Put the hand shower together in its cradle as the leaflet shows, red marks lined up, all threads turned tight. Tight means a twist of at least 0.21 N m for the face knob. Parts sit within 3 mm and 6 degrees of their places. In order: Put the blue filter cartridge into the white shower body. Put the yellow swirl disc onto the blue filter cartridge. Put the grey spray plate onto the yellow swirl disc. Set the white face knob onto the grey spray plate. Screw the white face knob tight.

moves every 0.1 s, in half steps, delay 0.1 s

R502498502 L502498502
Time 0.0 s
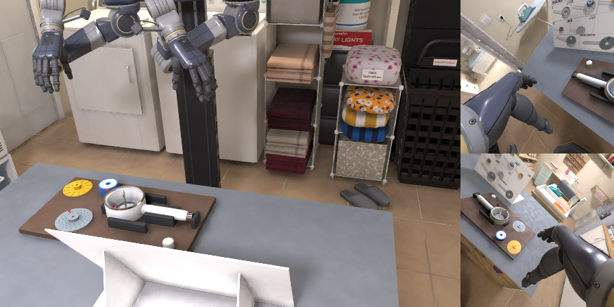C530 R372604543507600495497495400096t515488623i521606624m504606625r487607622l472604602e335608615 L468605516498600500429498570096t515512623i521394624m504394625r487393622l472396602e444603595

hold
L508496500498498500500
L514490499496498499500
R503498503 L521484495493496497500e511508487
L529478493491496496500e516510480
L537474492488494494500e519514477
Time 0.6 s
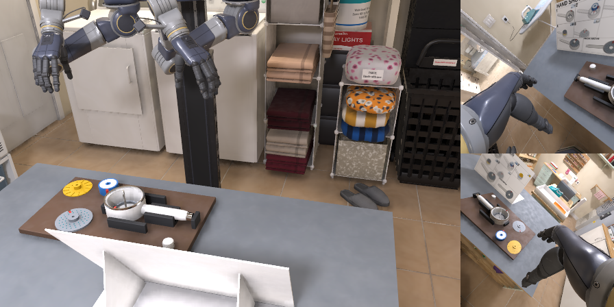C530 R372604543507600495497495400096t515488623i521606624m504606625r487607622l472604602e335608615 L471602515499600496427502568096t515512623i521394624m504394625r487393622l472396602e446603593

L541468491486492493500e523514474
L545464490484492491500e528516471
L549458491481492490500e534520470
L554456494481492488500e539522466
L554452496478492486500e543522465
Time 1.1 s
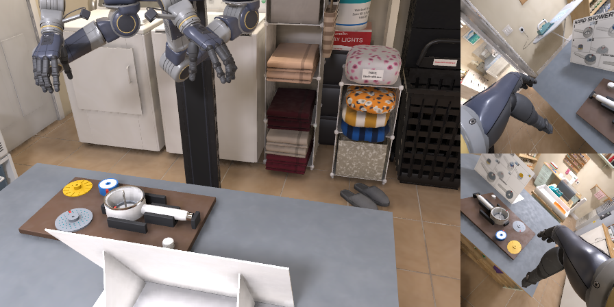C530 R372604543507600495497495400096t515488623i521606624m504606625r487607622l472604602e335608615 L483592511508598482423518562096t515512623i521394624m504394625r487393622l472396602e452607586

L555450498478492483500e549524464
L553448500477494481500e556526465
L552448502475494481500e564526465
L550448505475496479500e570526465
L548452505475498479500e577526468
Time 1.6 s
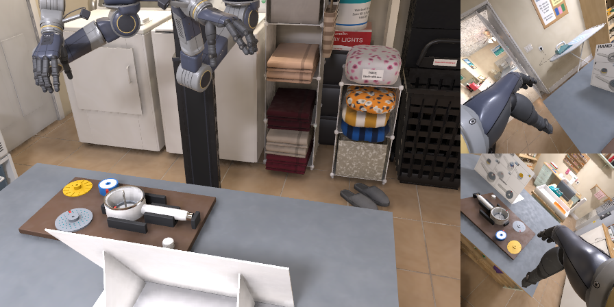C530 R372604543507600495497495400096t515488623i521606624m504606625r487607622l472604602e335608615 L498578510526589462425544550096t515512623i521394624m504394625r487393622l472396602e467614576

L543454509476498477500e584524471
L535462510478500474500e587524476
L527472512480504474500e591526483
L521482512485508471500e594524491
L514492509489510470500e596522499
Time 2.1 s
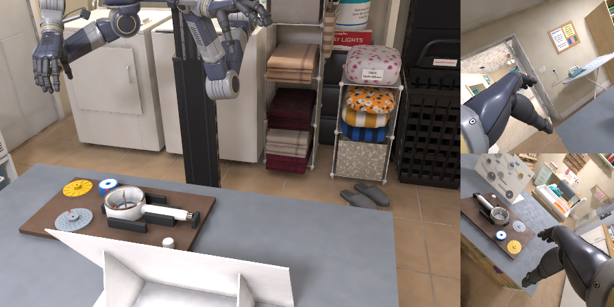C530 R372604543507600495497495400096t515488623i521606624m504606625r487607622l472604602e335609615 L508567511545570445440570539096t515512623i521394624m504394625r487393622l472396602e490621569

L512502508491512471500e598520506
L513508503492514473500e603516511
L516510498495518477500e602510516
L518512496497520478500e597506521
L516518498500522482500e595504528
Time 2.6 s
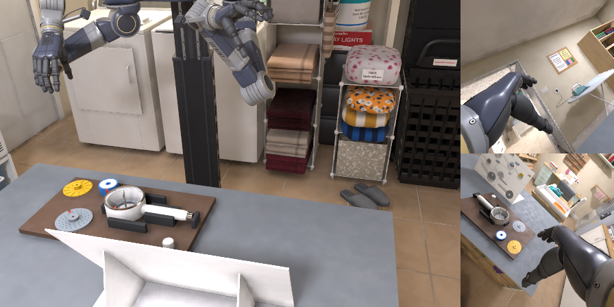C530 R372604543507600495497495400096t515488623i521606624m504606625r487607622l472604602e335609616 L511568511553553434466585540096t515512623i521394624m504394625r487393622l472396602e517625571

L515528501503522485500e590502535
L513536501505522487500e586500542
L511544502508522490500e581498547
L509550504511522493500e575494551
L510554506514522497500e569492552
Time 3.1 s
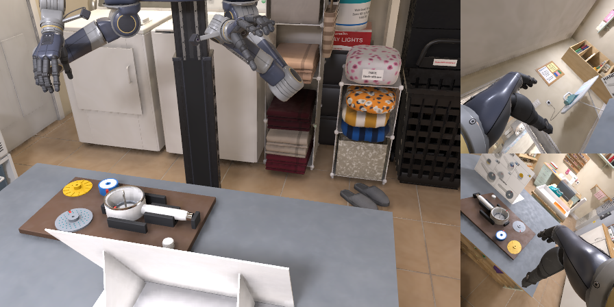C530 R373604543507600495497495400096t515488623i521606624m504606625r487607622l472604602e335608615 L514578510545549426486586549096t515512623i521394624m504394625r487393622l472396602e541626581

L510556508515520501500e563490553
L511560512515518505500e558490555
L512562516518518506500e552490558
L511562520518516508500e546490557
L507562523519514510500e537490555
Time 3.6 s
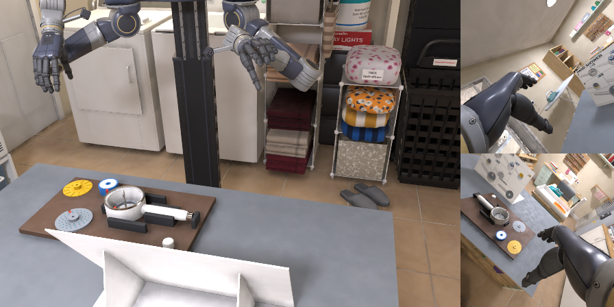C530 R373604543507600495497495400096t515488623i521606624m504606625r487607622l472604602e335609616 L516595513531561427495578562096t515512623i521394624m504394625r487393622l472396602e559624597

L508560527519510512500e532492552
L507556529517508512500e528492549
L504552528515508513500e523492546
L504546528515506513500e518494543
L504540526515506511500e515494538
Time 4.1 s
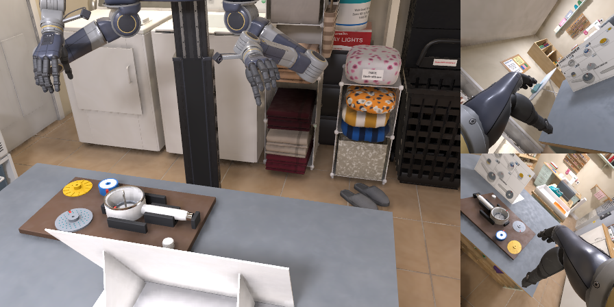C530 R373604543507600495497495400096t515488623i521606624m504606625r487607622l472604602e335608615 L517611520517574435493566574096t515512623i521394624m504394625r487393622l472396602e567622612

L501534524512504509500e513496532
L503526522510502510500e510496524
L502520516508502508500e506496519
L501514512505502505500e505496513
L500508508e502498508
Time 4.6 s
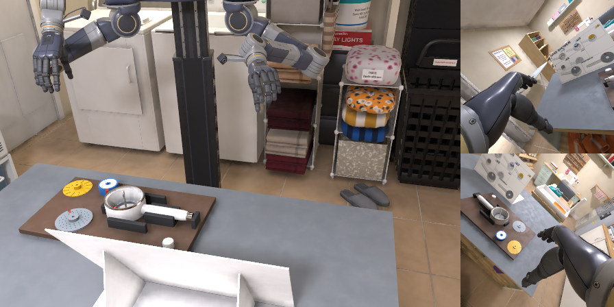C530 R373604543507600495497495400096t515488623i521606624m504606625r487607622l472604602e335608615 L517619525508581443490558581096t515512623i521394624m504394625r487393622l472396602e570621620

Le500498502
hold
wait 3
L501498504
hold
L501498504
